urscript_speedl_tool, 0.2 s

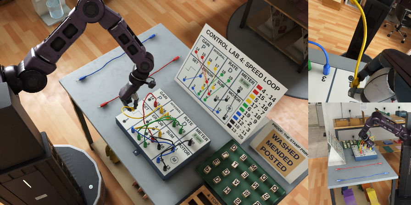R -78 1049 637, 20 95 -24, -93 10 -35, 1, tips 13 30 105, 15 49 106, 6 37 53, -9 36 47, -19 35 43. Base. Camera 1170, 1 85 53, 100 -1 0

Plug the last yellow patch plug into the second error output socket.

speedl(in_tool([0.167, -0.042, 0.076, -0.16, 0.56, 0.07]), a=5)
rq_move(255)
set_thumb([0.000, 0.000, 0.000])
set_index([0.000, 0.000, 0.000])
set_middle([0.000, 0.000, 0.000])
set_ring([0.000, 0.000, 0.000])
set_little([0.000, 0.000, 0.000])
set_base([0.000, 0.000, 0.00])
